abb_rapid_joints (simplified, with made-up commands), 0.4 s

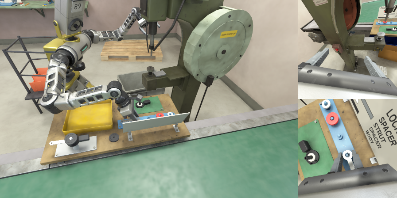R joints 60 70 -45 86 -103 80 4, 524 -454 834, 44 6 -90, 12 -99 -1, 29. L joints 71 50 -25 92 -96 79 -36, 563 257 1062, 68 -56 -48, -73 -54 -42, 110. Torso joints 237. Base. Camera 597 -983 1426, -2 76 -65, 100 6 4
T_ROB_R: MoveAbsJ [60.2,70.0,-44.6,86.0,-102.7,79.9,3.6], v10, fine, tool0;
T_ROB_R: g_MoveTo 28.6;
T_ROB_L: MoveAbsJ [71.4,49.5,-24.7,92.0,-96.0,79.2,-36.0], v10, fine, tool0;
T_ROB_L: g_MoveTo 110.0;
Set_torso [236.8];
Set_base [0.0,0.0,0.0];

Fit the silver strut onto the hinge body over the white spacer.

T_ROB_R: MoveAbsJ [62.0,69.6,-44.3,86.3,-103.0,82.1,3.5], v20, fine, tool0;
T_ROB_R: g_MoveTo 18.5;
Set_base [-0.1,0.0,0.0];
